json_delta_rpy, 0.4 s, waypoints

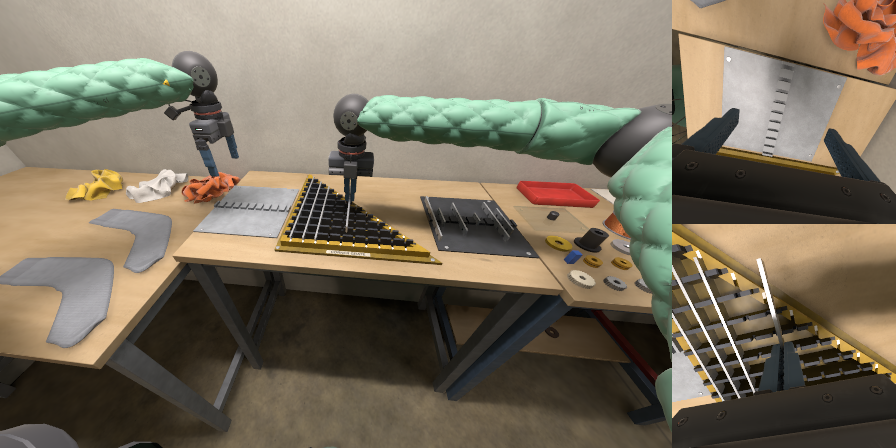R 689 32 77, 0 -1 -100, 0 -100 1, 3. L 716 393 147, 0 0 -100, 100 0 0, 110. Base. Head 6 39. Camera 148 13 414, 77 8 -63, 11 -99 0

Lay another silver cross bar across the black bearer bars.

{"right": {"position": {"x": -4.8, "y": 43.7, "z": -12.0}, "rotation": {"roll": 0.1, "pitch": -0.2, "yaw": -0.3}, "grip": 0.00}, "left": {"position": {"x": 0.1, "y": -0.8, "z": 0.5}, "rotation": {"roll": 0.4, "pitch": -0.1, "yaw": 0.1}}}
